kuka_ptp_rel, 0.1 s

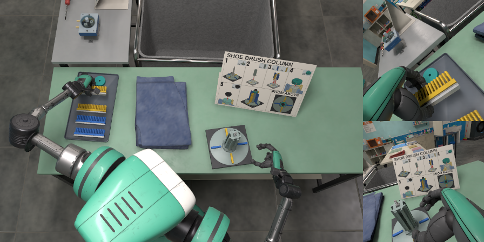R joints -6 42 17 120 80 -65 25, 434 -240 233, 1 75 -67, 100 0 1, 50, tips 15 14 124, 24 79 125, 6 80 125, -10 40 66, -22 39 60. L joints 46 99 -81 93 65 -20 44, 373 609 78, 0 -1 -100, -90 -43 0, 38, tips 15 -21 124, 23 -74 125, 6 -74 125, -10 -41 57, -21 -40 52. Torso joints 329. Base. Camera -36 -137 1531, 32 17 -93, 50 -86 1

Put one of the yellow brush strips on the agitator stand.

R: GRIP(49.9)
L: GRIP(22.8)
L: SET_thumb({thumb_x 0.0, thumb_y 1.6, thumb_z 1.0})
L: SET_index({index_x 0.4, index_y -1.5, index_z 0.6})
L: SET_ring({ring_x 0.0, ring_y -1.0, ring_z -1.0})
